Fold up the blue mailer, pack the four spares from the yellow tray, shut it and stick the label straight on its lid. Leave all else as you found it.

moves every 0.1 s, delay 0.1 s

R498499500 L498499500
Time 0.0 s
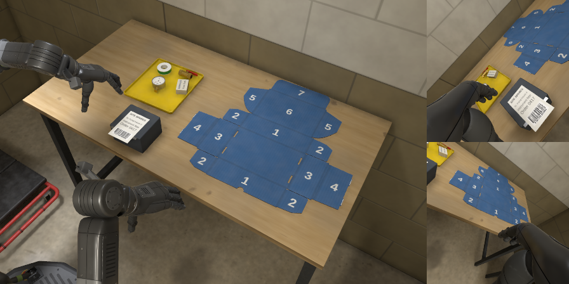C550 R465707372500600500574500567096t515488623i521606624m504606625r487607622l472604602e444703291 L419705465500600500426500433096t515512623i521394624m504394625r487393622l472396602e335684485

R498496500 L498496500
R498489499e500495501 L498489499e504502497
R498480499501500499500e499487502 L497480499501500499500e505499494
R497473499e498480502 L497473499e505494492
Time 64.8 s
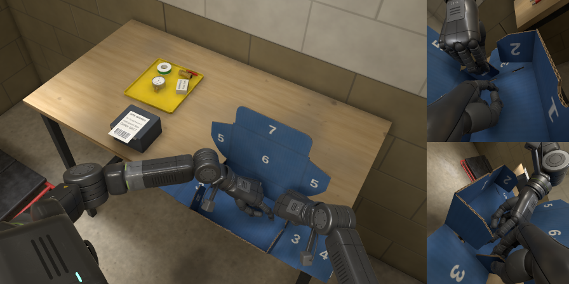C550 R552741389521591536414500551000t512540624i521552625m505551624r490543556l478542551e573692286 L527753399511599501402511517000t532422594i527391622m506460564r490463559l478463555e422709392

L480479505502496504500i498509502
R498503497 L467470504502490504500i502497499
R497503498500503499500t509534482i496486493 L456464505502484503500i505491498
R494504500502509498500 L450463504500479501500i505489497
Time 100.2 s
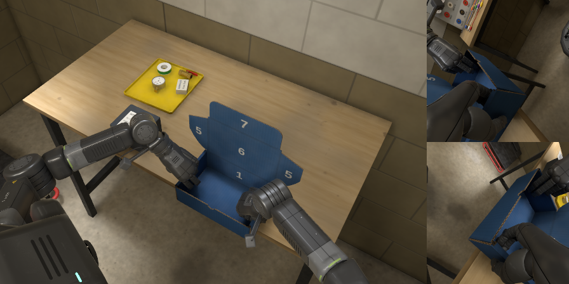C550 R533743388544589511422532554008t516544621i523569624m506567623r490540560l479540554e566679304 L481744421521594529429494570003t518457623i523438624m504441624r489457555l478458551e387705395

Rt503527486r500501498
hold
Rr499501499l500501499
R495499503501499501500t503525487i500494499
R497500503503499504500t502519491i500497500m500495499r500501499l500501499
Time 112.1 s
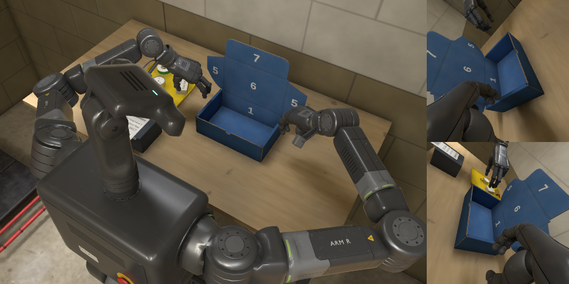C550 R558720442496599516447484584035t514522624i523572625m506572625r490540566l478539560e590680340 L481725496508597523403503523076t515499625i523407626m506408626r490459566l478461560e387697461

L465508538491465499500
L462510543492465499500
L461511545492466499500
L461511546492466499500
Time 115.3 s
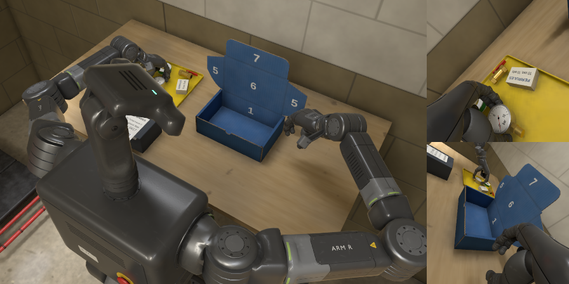C550 R559719441492598515454483587035t514522624i523572625m506572625r490540566l478539560e590680337 L449749533500600500430500429047t515486625i523424626m506426626r490459566l478461560e381700457

Lt500499500i500501500m500502499
Lt500494499i500502499m500504499r500500499l500500499
Lt501487499i500504499m500506499r500500497l501500497
Lt501485498i500506499m500507499
Lm500507498r500500497l501499497
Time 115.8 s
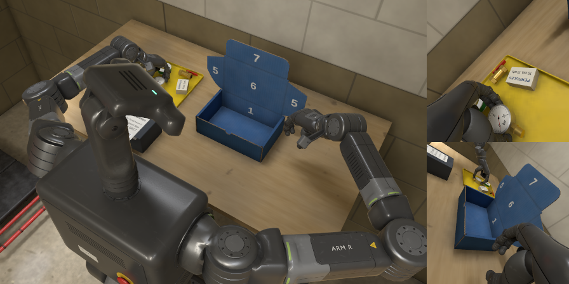C550 R559719441492598515454483587035t514522624i523572625m506572625r490540566l478539560e590680337 L449749533500600500430500429044t515486624i524425625m506427625r490459565l479461559e381700457

Lt501486498i499507499m500508498r500500497l501499497
Lr500500497
Lr500500497l500500498
L500498498i499507499r500500497l500500498
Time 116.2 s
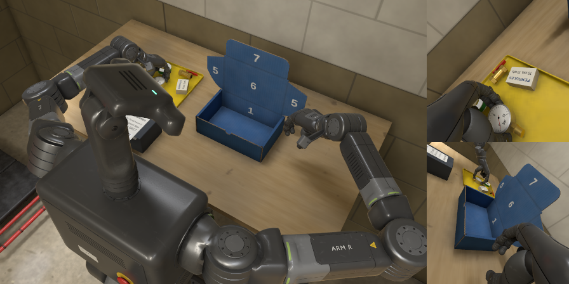C550 R559719441492598515454483587035t514522624i523572625m506572625r490540566l478539560e590680337 L449749533500600500430500429043t515485624i524426625m506427625r490460561l479460555e381700457

hold
Lr500499497l500499498
hold
hold
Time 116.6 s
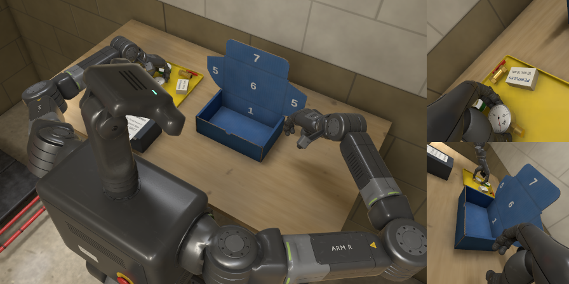C550 R559719441492598515454483587035t514522624i523572625m506572625r490540566l478539560e590680337 L449749532500600500430500429043t515485625i524426625m506427625r490459558l479460553e381700457

L500488499r499499499l500499499e498493502
L501477498
L504466495
L510462488r500499499
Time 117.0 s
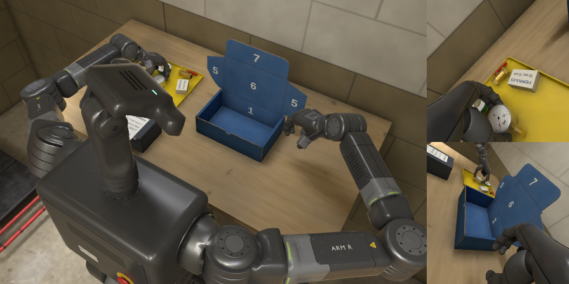C550 R559720441492599515454483587035t514522624i523572625m506572625r490540566l478539560e590680337 L449745532500600500430500429043t515485625i524426625m506427625r490458557l478459551e380698458

L522466475
L534473463500501500500
L541480455
L542481454500502500500
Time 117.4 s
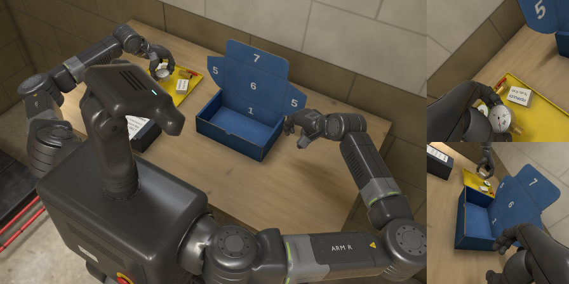C550 R559719441492599515454483587035t514522624i523572625m506572625r490540566l478539560e590680337 L457733524500600500429500429043t515485625i524426625m506427625r490458556l478458551e380695459

L544483453
L545485454
L547488456e529502510
L548490458500501500500
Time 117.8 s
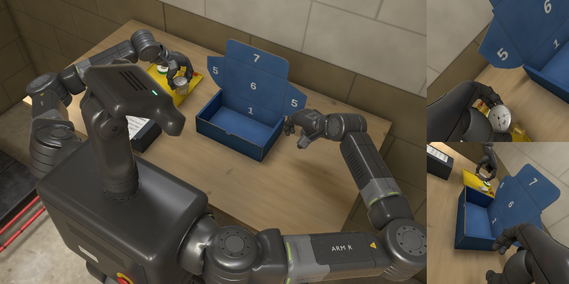C550 R559719441492598515454483587035t514522624i523572625m506572625r490540566l478539560e590680337 L474726506500600500428500430043t515485625i524426625m506427625r490457556l478458551e386697461

L550493460
L551496461499502500500
L553498463
L554499464
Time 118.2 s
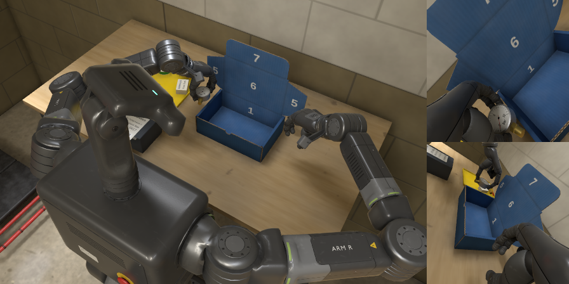C550 R559720441492598515454483587035t514522624i523572625m506572625r490540566l478539560e590680337 L494724491500600500427500431043t515485625i524426625m506427625r490457556l478458551e401698464

L554500464
L554499464e554501497
L553500464e554499494
L552501465501501499500e553498490
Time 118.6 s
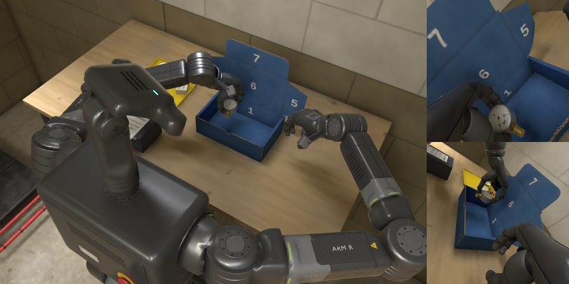C550 R559720441492598515454483587035t514522624i523572625m506572625r490540566l478539560e590680337 L515724477500600499427499432043t515485625i524426625m506427625r490457556l478458551e422700465

L545507469
L535514476
R498499499 L519528487500500500500
L507539494
